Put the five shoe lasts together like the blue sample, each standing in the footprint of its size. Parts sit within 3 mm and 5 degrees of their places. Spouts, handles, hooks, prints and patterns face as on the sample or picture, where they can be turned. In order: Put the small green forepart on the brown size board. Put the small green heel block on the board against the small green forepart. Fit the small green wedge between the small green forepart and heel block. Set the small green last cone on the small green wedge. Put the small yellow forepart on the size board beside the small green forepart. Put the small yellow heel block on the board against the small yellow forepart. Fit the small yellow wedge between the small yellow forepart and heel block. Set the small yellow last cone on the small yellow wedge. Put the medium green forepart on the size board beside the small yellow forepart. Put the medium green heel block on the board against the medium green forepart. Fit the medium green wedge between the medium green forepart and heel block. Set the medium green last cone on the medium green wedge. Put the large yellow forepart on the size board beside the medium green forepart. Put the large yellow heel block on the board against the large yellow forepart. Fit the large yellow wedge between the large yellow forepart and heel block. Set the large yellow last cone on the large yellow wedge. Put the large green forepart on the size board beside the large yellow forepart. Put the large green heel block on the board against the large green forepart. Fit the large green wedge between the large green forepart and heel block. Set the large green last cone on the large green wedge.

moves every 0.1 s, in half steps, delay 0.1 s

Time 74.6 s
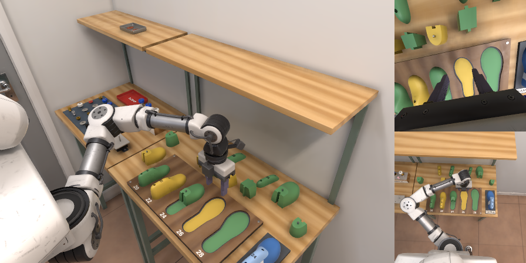C536 R511670404498600500566501425055e431619434

R611506448500512497500e618502472
R612506450500512497500e614504465
R611510448501510499500e612508458
R611510448501510499500e608510451
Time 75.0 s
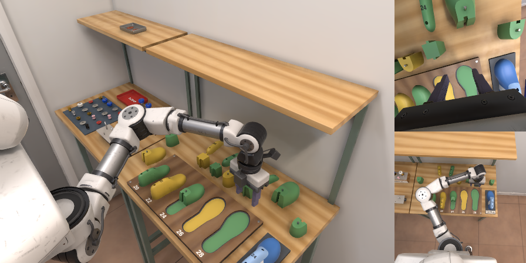C536 R533671394498600500560501420055e455620427

R609512450501510499500e603512444
R607512452499510499500e598514439
R595512458499508499500e585514440
R577512466501508499500
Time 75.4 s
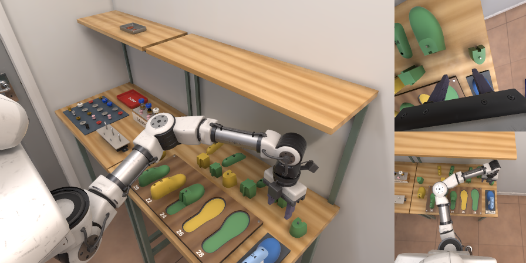C536 R553673385498600500555501417055e471622418

R549510478
R525508491
R508504500
R503502500499500499500
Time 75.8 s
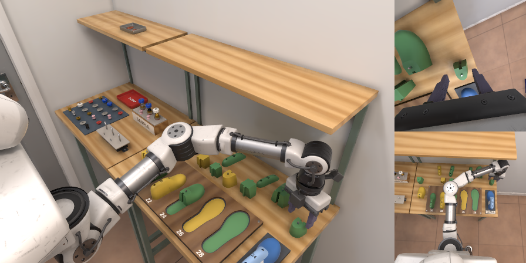C536 R564675379499600501552501415055e481624410

hold
hold
R499510501500500500493
R499522501
